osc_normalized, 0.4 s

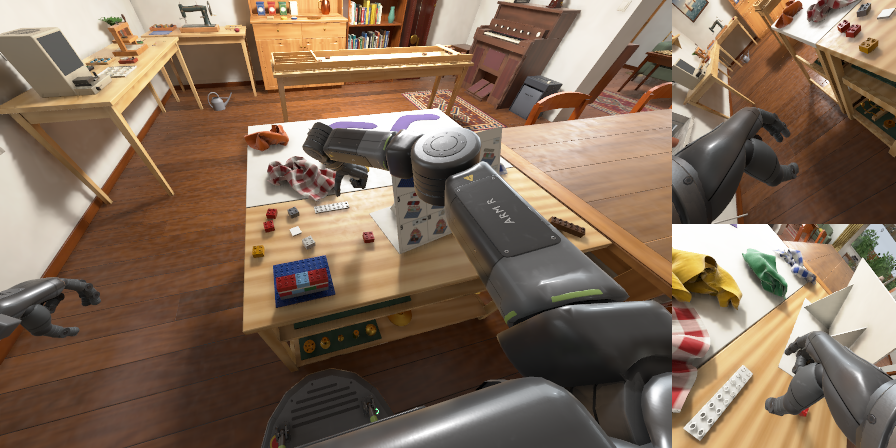R 635 -201 110, 0 0 -100, 20 -98 0, 52, tips 15 2 124, 15 95 125, 6 44 74, -10 40 66, -21 40 59. L 361 431 131, 0 0 -100, -100 9 0, 42, tips 15 -18 124, 24 -75 125, 7 -75 126, -10 -41 66, -21 -39 60. Base. Head -13 46. Camera 95 -16 587, 64 -16 -75, -23 -97 1

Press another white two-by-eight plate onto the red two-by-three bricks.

[0.045, 0.066, -0.071, -0.002, -0.010, 0.432, 0.34, 0.000, 0.053, -0.090, 0.004, -0.090, -0.103, 0.000, 0.000, 0.000, 0.000, 0.000, 0.000, 0.000, 0.000, 0.000, 0.000, 0.000, 0.000, 0.000, 0.000, 0.000, 0.12, 0.000, 0.000, 0.000, 0.000, 0.000, 0.000, 0.000, 0.000, 0.000, 0.000, 0.000, 0.000, 0.000, 0.000, 0.000, 0.000, 0.000, 0.000, 0.000, 0.000]
